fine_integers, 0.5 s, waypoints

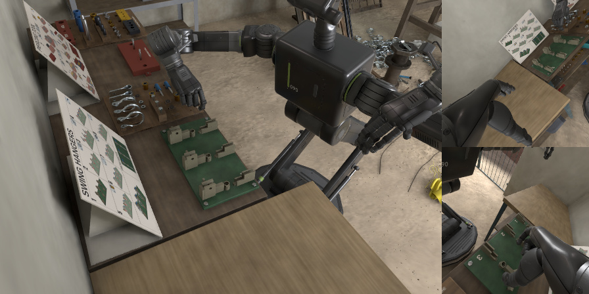R 438 -192 131, -9 0 -100, 3 100 0, 44, tips 15 4 124, 15 82 116, 6 43 74, -10 40 67, -21 39 60. L 326 366 311, 0 0 -100, -87 49 0, 96, tips 15 12 123, 21 -106 124, 4 -106 125, -13 -107 122, -28 -104 102. Base. Camera 999 546 861, -48 -52 -71, -75 67 2
43787,-19247,13109,-421,-30513,-24,4412,1536,365,12364,1544,8205,11594,629,4349,7442,-1034,3980,6655,-2150,3864,5974,32645,36622,31105,15856,-27099,-39,9600,1507,1201,12308,2107,-10567,12423,400,-10620,12530,-1252,-10690,12154,-2812,-10438,10221,0,0,0

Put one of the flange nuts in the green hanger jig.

41828,-22190,13109,4689,-28782,565,1712,1692,2511,10637,1652,6757,10785,630,4312,7501,-1041,3990,6656,-2084,3872,5974,32573,36582,31130,15858,-27103,-33,9600,1508,1199,12309,2107,-10566,12423,400,-10620,12530,-1252,-10689,12154,-2812,-10438,10221,-3,-4,-2
